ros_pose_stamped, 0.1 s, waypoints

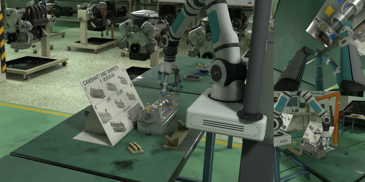R 408 -302 128, 0 0 -100, 98 -21 0, 9, tips 0 -13 146, 95 -30 143, 7 10 146, -8 10 146, -89 -29 145. Base. Camera -186 1496 674, 38 -88 -29, -92 -40 3
pose: {position: {x: 0.4080, y: -0.3024, z: 0.1278}, orientation: {x: 0.777, y: 0.629, z: 0.000, w: 0.002}}
gripper: {position: 0.0095}
thumb: {thumb_x: 0.0000, thumb_y: -0.0130, thumb_z: 0.1461}
index: {index_x: 0.0949, index_y: -0.0305, index_z: 0.1433}
middle: {middle_x: 0.0072, middle_y: 0.0102, middle_z: 0.1459}
ring: {ring_x: -0.0077, ring_y: 0.0101, ring_z: 0.1459}
little: {little_x: -0.0893, little_y: -0.0287, little_z: 0.1446}
base: {forward: 0.0000, left: 0.0000, turn_left: 0.000}

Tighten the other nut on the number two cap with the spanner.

pose: {position: {x: 0.3961, y: -0.2986, z: 0.1279}, orientation: {x: 0.827, y: 0.563, z: 0.000, w: 0.002}}
gripper: {position: 0.0082}
thumb: {thumb_x: -0.0020, thumb_y: 0.0136, thumb_z: 0.1263}
index: {index_x: 0.1003, index_y: -0.0321, index_z: 0.1398}
middle: {middle_x: 0.0071, middle_y: -0.0085, middle_z: 0.1362}
ring: {ring_x: -0.0037, ring_y: -0.0118, ring_z: 0.1329}
little: {little_x: -0.0894, little_y: -0.0287, little_z: 0.1445}
base: {forward: -0.0002, left: 0.0000, turn_left: 0.000}
